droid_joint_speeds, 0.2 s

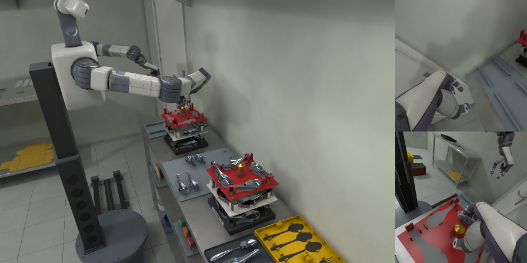R joints 75 26 -84 68 117 -83 -68, 529 -77 228, -23 -8 -97, -35 94 0, 45, tips 15 17 124, 21 77 125, 4 77 125, -12 78 122, -28 80 110. L joints 71 76 -78 127 52 -65 57, 492 304 290, 0 1 -100, -100 0 0, 19, tips 15 -23 124, 15 -70 126, 6 -43 73, -10 -40 66, -21 -39 59. Torso joints 851. Base. Camera 8 -1467 847, 35 81 -46, 90 -42 -5

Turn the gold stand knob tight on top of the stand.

[-0.02, 0.32, -0.09, 0.47, 0.05, 0.08, 0.02, 0.53, 0.000, 0.000, 0.000, 0.000, 0.000, 0.000, 0.000, 0.000, 0.000, 0.000, 0.000, 0.000, 0.000, 0.000, 0.000, 0.00, -0.01, 0.00, 0.00, 0.00, -0.01, 0.00, 0.81, 0.000, 0.000, 0.000, 0.000, 0.000, 0.000, 0.000, 0.000, 0.000, 0.000, 0.000, 0.000, 0.000, 0.000, 0.000, -0.002, 0.000, 0.000, 0.00]
